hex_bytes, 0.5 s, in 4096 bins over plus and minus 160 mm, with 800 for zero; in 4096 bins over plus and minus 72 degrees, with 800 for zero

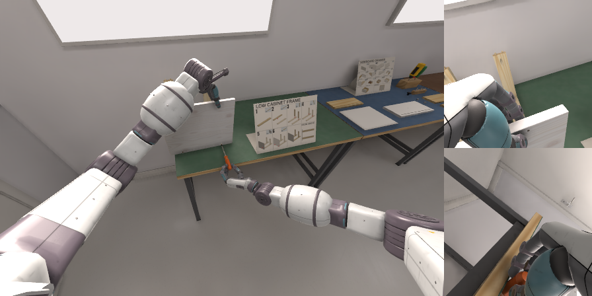R 44 723 549, -25 1 97, -96 16 -25, 11, tips 20 41 152, 34 71 153, 8 75 154. L -24 428 735, 33 94 10, 27 1 -96, 12, tips 22 -46 152, 34 -78 154, 8 -78 154. Base. Head 2 46. Camera 1536, 0 72 70, 100 0 0

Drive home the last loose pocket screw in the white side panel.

80581080080080AC29FF777D7F280E80080080080680E80F800800800800800800FFF7F68067F38008008008027F3809800800800800800
